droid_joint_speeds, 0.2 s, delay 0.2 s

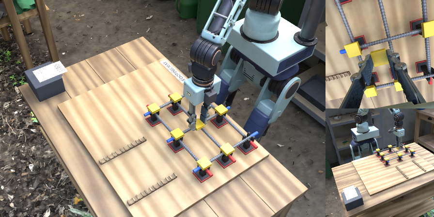R joints -29 30 -9 103 6 47 109, 481 189 982, 0 0 -100, -100 1 0, 33. Torso joints 406. Base. Camera 1027 765 1893, -39 -55 -73, -82 57 0

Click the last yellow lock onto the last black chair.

[-0.45, -0.16, 0.04, 0.23, -0.04, -0.08, 0.50, 1.00, 0.000, 0.000, 0.000, 0.00]
